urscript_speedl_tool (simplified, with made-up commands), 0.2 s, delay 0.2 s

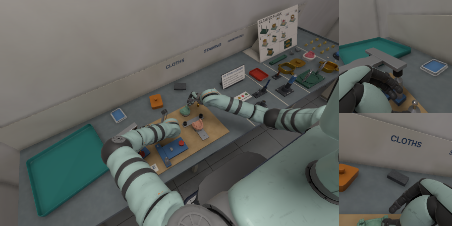R 55 722 596, -47 88 1, 1 0 100, 5, tips 13 27 104, 13 52 105, 6 37 62. L -173 729 447, -22 75 63, 94 0 34, 29, tips 13 -19 104, 20 -60 105, 5 -60 105. Base. Camera 827, -6 80 59, 100 8 0

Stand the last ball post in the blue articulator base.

right: speedl(in_tool([0.000, 0.000, 0.000, 0.00, 0.00, 0.00]), a=5)
right: rq_move(240)
right: set_thumb([0.000, 0.000, 0.000])
right: set_index([0.000, 0.000, 0.000])
right: set_middle([0.000, 0.000, 0.000])
left: speedl(in_tool([-0.020, 0.000, 0.079, 0.00, 0.00, 0.00]), a=5)
left: rq_move(164)
left: set_thumb([0.000, 0.000, 0.000])
left: set_index([0.000, 0.000, 0.000])
left: set_middle([0.000, 0.000, 0.000])
set_base([0.000, 0.000, 0.00])
